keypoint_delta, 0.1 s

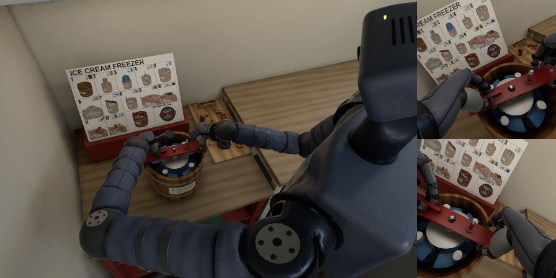R 5 849 647, -22 97 -6, -34 -2 94, 25, tips 16 17 124, 15 70 125, 6 45 63, -10 43 56, -22 42 51. L -141 833 594, 28 96 9, 34 -1 -94, 5, tips 15 -37 124, 24 -56 126, 6 -56 125, -10 -43 56, -22 -42 51. Base. Camera 1063, 5 78 62, 100 -6 0

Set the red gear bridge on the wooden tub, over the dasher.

R501504500494500514505501485t502526494i504476492m500500500r500500500l500500500 L500504499499500504502500496t503476490i498511496m500509496r500500500l501500500
